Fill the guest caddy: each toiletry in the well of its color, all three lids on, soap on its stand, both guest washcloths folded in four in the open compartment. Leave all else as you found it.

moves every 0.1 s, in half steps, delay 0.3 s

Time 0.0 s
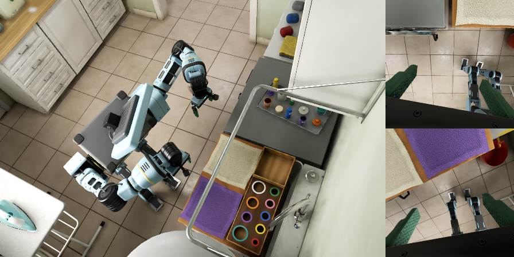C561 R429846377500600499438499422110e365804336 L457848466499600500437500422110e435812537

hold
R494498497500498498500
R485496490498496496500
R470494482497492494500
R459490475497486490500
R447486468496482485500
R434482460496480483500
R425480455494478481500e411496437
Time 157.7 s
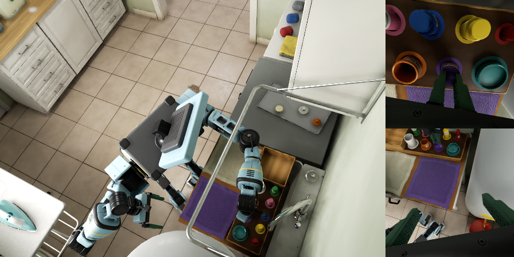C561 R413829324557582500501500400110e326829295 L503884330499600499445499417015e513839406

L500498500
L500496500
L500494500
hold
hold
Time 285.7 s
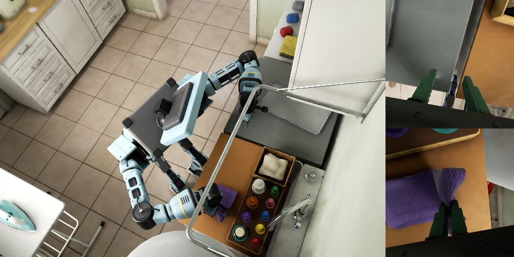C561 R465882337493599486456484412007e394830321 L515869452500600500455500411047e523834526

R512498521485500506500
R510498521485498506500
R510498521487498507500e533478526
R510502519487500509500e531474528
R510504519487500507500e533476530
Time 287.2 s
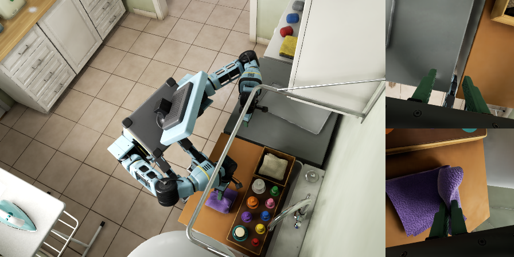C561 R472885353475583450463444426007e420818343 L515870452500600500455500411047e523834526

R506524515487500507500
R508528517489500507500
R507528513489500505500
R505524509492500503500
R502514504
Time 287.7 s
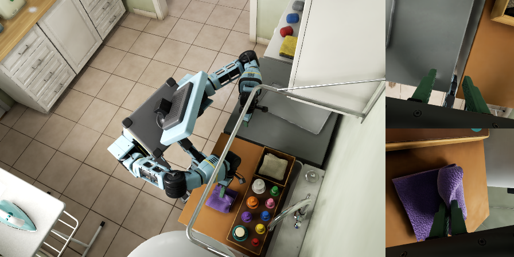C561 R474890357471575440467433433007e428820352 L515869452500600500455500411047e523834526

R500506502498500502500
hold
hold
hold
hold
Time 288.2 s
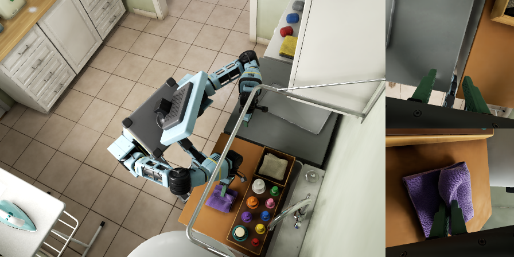C561 R475894358469571436469429437007e432824356 L515869452500600500455500411047e523834526

hold
R500500498
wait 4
R498502498e499520488
Re498530482
R498500496500500500513e496528481
R497496494e494518483
R495494491e494512485
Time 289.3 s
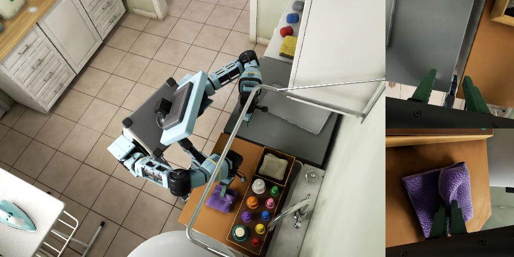C561 R475894358469571437469429437007e432825355 L515869452500600500455500411047e523834526

Re497504494
R502498504
R508498515
R513496526
R516496534
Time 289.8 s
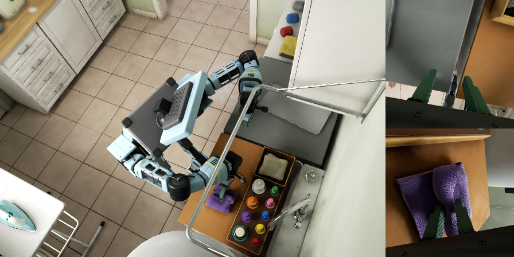C561 R475893357469571437469429437020e431830351 L515870452500600500455500411047e523834526

R518492538
R521488543
R520482538504500498504
R513476526511500495500
R505470509515500492507e489464493
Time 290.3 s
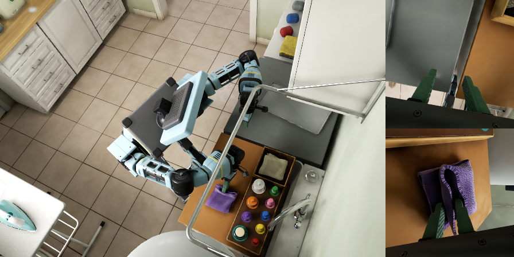C561 R478892364469571436469429437020e435830357 L515869452500600500455500411047e523834526

R498464496521500488500e473448475
R493458489528500485506e458442459
R486460482530500485500e446446448
R479464475530500485505e438456441
R471472469532500484500e428474427
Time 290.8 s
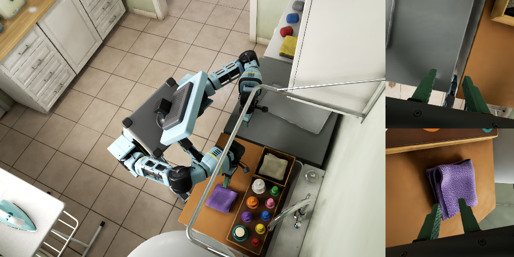C561 R481884369474581447464441428037e433823358 L515869452500600500455500411047e523834526

R466478466530500483504e424490425
R464482466528500487500e423500431
R465482468525500489500
R471484473523502489500
R478488477517502492503
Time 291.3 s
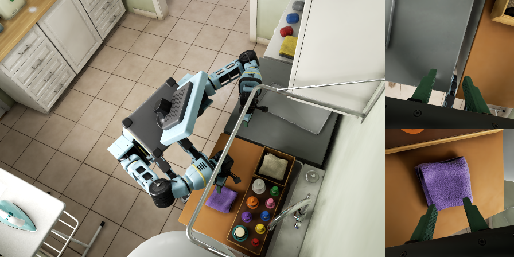C561 R473876362487595473458470414046e416814341 L515870452500600500455500411047e523834526

R486492484513500495500
R491496491508500497500
hold
R500500500500500500500
hold
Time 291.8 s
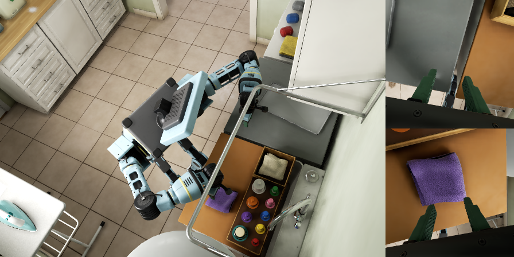C561 R467872356495599490456489411049e401816329 L515869452500600500455500411047e523834526

R500500500
R496500498 L498500496
R487498494500504500500 L494500485
R475496491502508498503 L489502473
R461496488502510496500 L483502458
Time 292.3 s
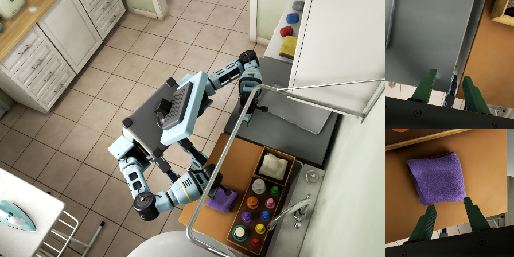C561 R467872356495599491456490411049e399816328 L515869452500600500455500411047e523834526

R448494482502514496500 L478504443
R434490476504518498500e428494476 L472504428e519474426
R425488473506520497505e414496476 L467506418
R417488472506522497500e406504477 L464504411
R414490474506524497503e403508483 L462508409
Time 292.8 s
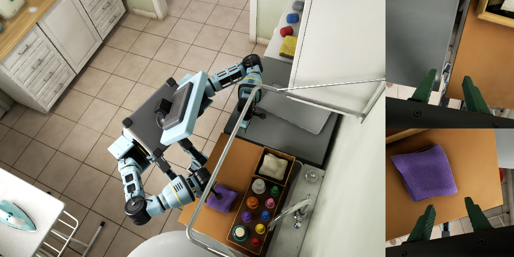C561 R457871352497600493447492415052e390816324 L511870441500600500455500411047e527832516

R416492478506524497500 L462510409
R421492483504522496500 L462510409500500500500
R437494491502518500500 L460512409502500498500
R450496494500514500500 L460516411504500496500
R458498497500512500500 L462518413506500497500e472490392
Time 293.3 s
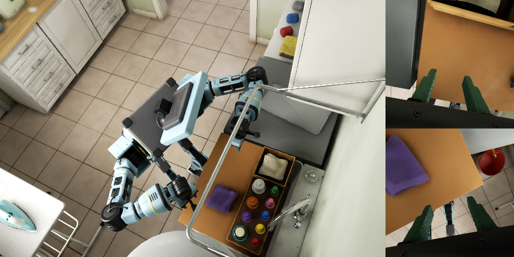C561 R434868346500600499430500429060e365817318 L501872416500600500455500411047e530826490

R460498499500512502503 L462518413506500497500e464488395
R461498504500512502500 L460518413506500497500
R461500504500512500500 L460520413506500497500
R461500504500512500500 L460520413507500495500
R463500506500512500500 L459520415507500495500
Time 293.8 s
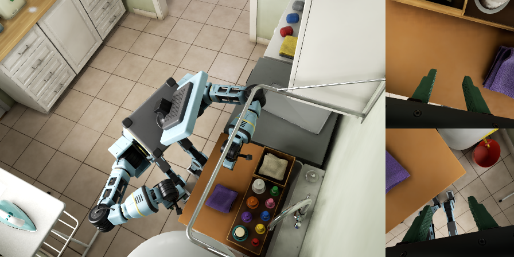C561 R422867345500600500422500438063e350820318 L491876394502600506456506411047e525823460

R465500506502512500500 L463520419506500497500
R469500505502510500503 L468516428504500496500
R473500505500508500500 L473514441504500496500e442504445
R477498503500506500500 L477510453e452504458
R484498502500506500500 L484506466502500498500
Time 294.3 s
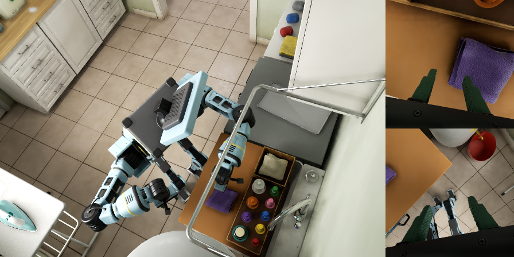C561 R411867346500600500415500448063e340823320 L480882368506599514456515411047e509827433

R492500501 L490506479
Re500508498
hold
R500500500
hold
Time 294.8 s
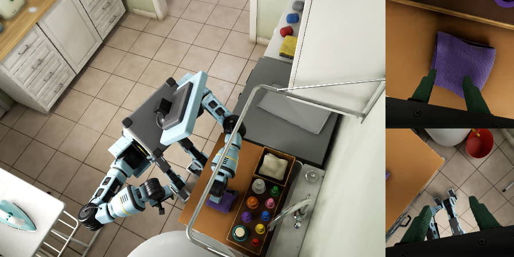C561 R406867347501600500412501452066e334825321 L475884359507598517456518412047e497829422

B501498500
B502493500
B505485500
B507477500
B508473500
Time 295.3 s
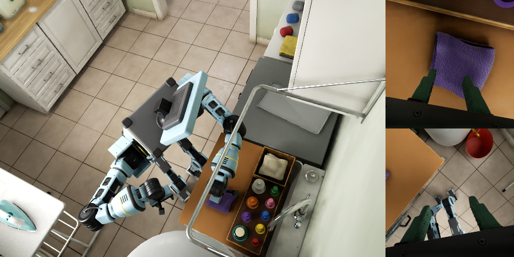C561 R406867346500600500412500452066e334826320 L475884358507598516456518412047e497829422

B507475500
B506481500
B503490500
hold
hold
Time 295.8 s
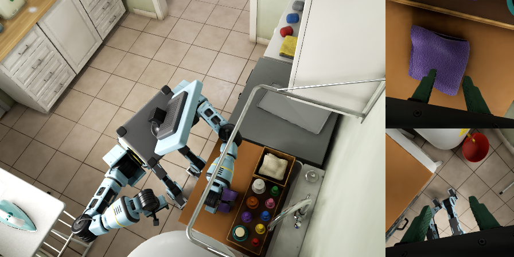C561 R400867334501600500412501452066e329826310 L469884346508598517456518412047e492829411

L502512504 B500500500
L500526502
L500536500
L502538502
L502536504
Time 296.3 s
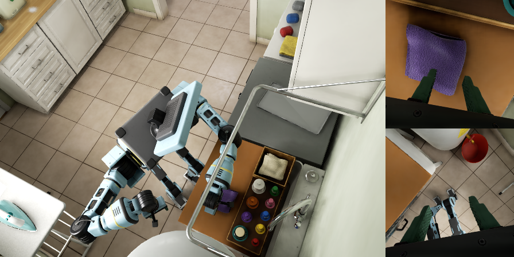C561 R400867333500600500412500452066e328826307 L468886346508598516456518412047e491829409

L500534502
L500530500
L500524500
L500514500
L502506500500502500495
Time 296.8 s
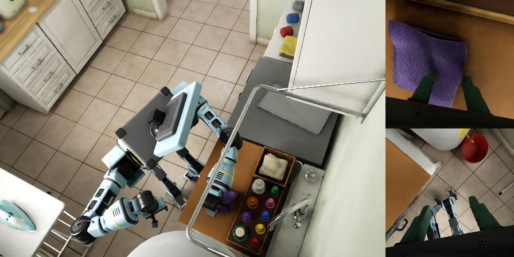C561 R400867333500600500412500452066e328826307 L468896346507598516456518412047e492835408

L502504502
L504504502502500498494
L502502502502500498496
L502504502502500498494
L504504504504500498500
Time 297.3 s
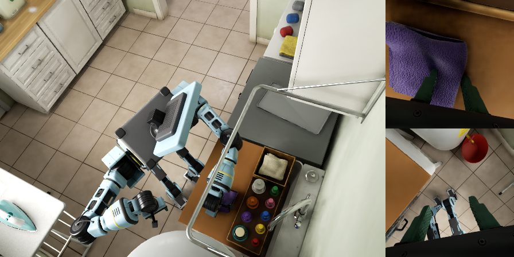C561 R399867333501600500412501452066e328826307 L468898346508598517456518412042e492836408

L504504504504500496496
L504504504504500496500
L502502504504500496495
L504504504506500497500
L504504504506500497496
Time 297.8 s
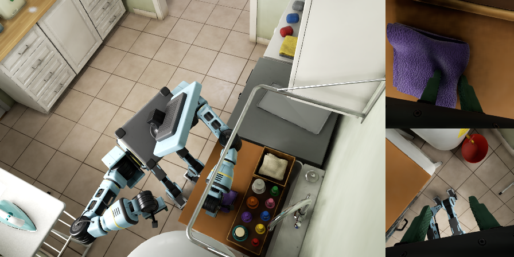C561 R399867333501600500412500452066e328826307 L469898347510597520456523413031e491836408

L503504506508500497500
L503504506508500497495
L503504506508500497500
L503502506506500497500
hold
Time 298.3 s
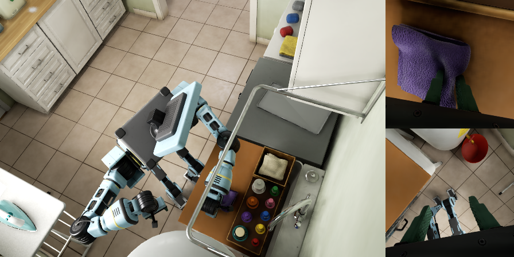C561 R399867333501600500412500452066e328826307 L470898348513595527457530415019e489836406

L504504502502500498500
L502504502502500498494e494492497
Le498496500
L504504502500498500495
hold
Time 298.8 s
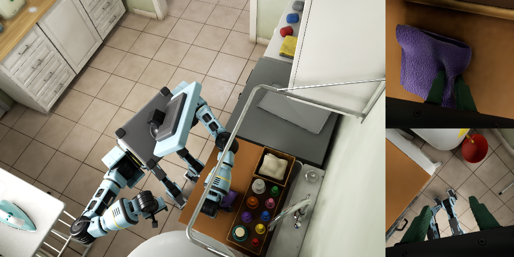C561 R399867333501600500412500452066e328826307 L470898349515594530457533416019e487837405

L504504500500500500496
hold
hold
hold
L506494503498500500497
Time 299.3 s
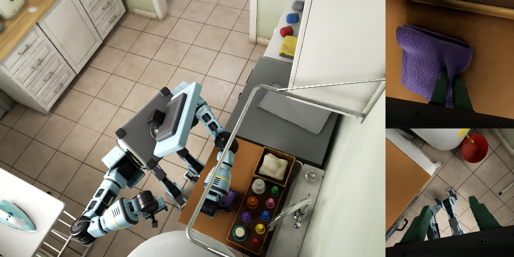C561 R399867333501600500412501452066e328827307 L470897349515594530458534416011e486836405

L506482505496500502504
L505470507494500503504
L503460506491500505500
L503456506489500505504
L503454508489498505500e523468525
L505448511487498507500e529466531
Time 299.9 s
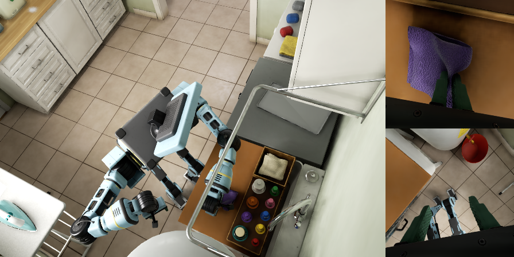C561 R400867333500600500412500452066e328827307 L471892350513596527457530415010e489834407

L507444513485500508500e534468538
L510446517485502510500
L512450519487504509500
L513458524489510507500
L513464526493520505500
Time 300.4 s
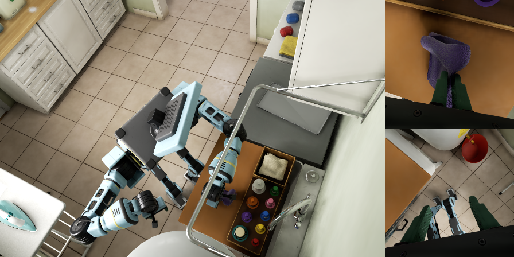C561 R400867333501600500412501452066e328826307 L472880352508598516456518412009e497825415

L517468530496526504500
L520470535496526504500
L522472539495528506500
L522472539495528506500
L522476539496528504500e527494547
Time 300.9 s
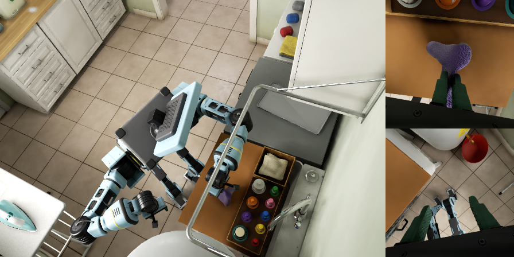C561 R399867333501600500412501452066e328826307 L476868360503600505442506419009e505821426

L522478539496528504500e525494547
L522482537498528504500e522500541
L520486533500530502500e518502536
L521492531500532500500
L521492531500532500500
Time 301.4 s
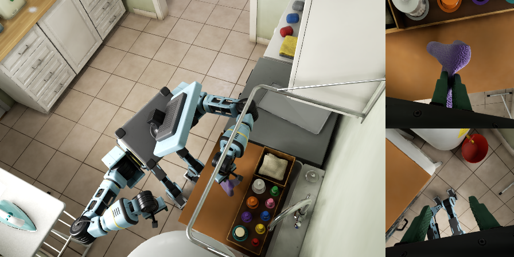C561 R400867333501600500412501452066e328826307 L482861371500600500423500436009e513820438

L520494533500534500500
L520494533500534500500
L523498531502534498500
L522498533502534498500
L522498533500532500500
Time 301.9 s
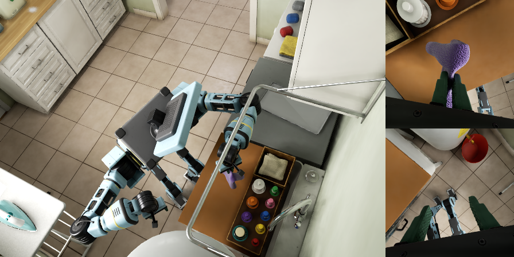C561 R400867333501600500412501452066e328826307 L488859380499600499407499463009e518821448

L522498533500532500500e509494541
L522498533500534500500e505484543
L520496533500534500500e506492539
L522498533500534500500
L525498531500534500500
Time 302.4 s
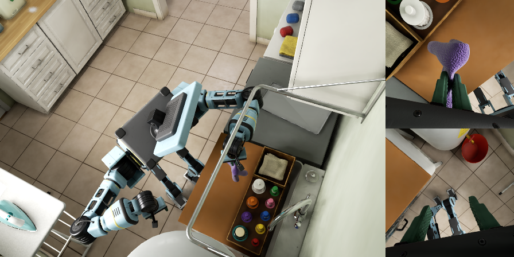C561 R400867333501600500412501452066e328826307 L493858388499600500401499490009e521823457

L522498533502532498500
L522496533500532498500
L522498533500534500500e502498536
L522498533500534500500e499490542
L521496531500532500500e500496536
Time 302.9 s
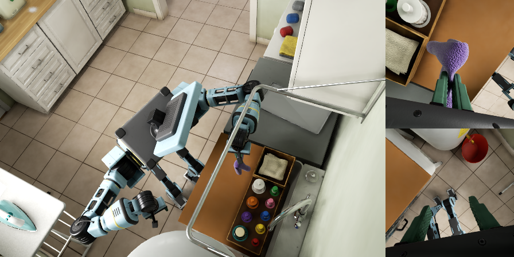C561 R400867333500600500412501452066e328826307 L499858397499600500402499521009e523824467

L519498528500530500500e501504528
L517498524500526500500
L514500520500520500500
L511500513502514500500
L507500509502510498500
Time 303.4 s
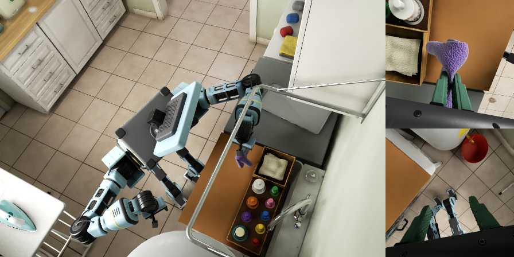C561 R400867333501600500412501452066e328826307 L505857405499600500413500549009e523824477

L504500504500506498500
hold
hold
hold
hold
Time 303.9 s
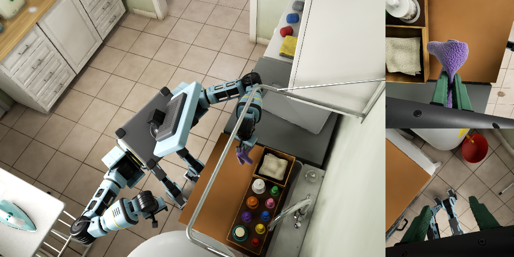C561 R400867333500600500412501452066e328826307 L508857409500600500420500560009e523825480

hold
hold
hold
hold
hold
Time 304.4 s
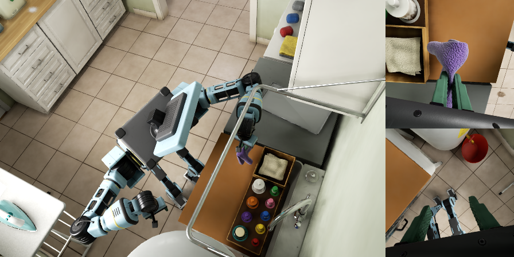C561 R400867333500600500412500452066e328826307 L508857409500600500420500559009e523825480

hold
hold
hold
hold
hold
